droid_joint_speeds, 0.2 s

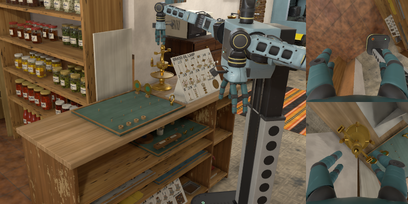R joints 80 91 -64 59 81 -103 -122, 326 -700 327, 0 -1 -100, 3 100 -1, 69, tips 18 -42 131, 19 43 131, -19 45 132, -19 -44 132. L joints 92 116 -74 133 -78 104 -72, 263 428 335, 0 0 -100, 0 -100 0, 112, tips 19 66 131, 19 -66 131, -19 -66 131, -19 66 131. Torso joints 785. Base. Camera 700 1420 751, -14 -92 -37, -99 15 1

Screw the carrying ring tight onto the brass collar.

[-0.05, 0.44, -0.03, 1.05, 0.42, -0.04, 0.68, 0.50, 0.000, 0.000, 0.000, 0.000, -0.023, 0.000, 0.000, -0.029, 0.000, 0.000, 0.033, 0.000, 0.00, 0.00, 0.00, 0.00, 0.00, 0.00, 0.00, 0.00, 0.000, 0.000, 0.000, 0.000, 0.000, 0.000, 0.000, 0.000, 0.000, 0.000, 0.000, 0.000, 0.000, 0.000, 0.000, 0.00]
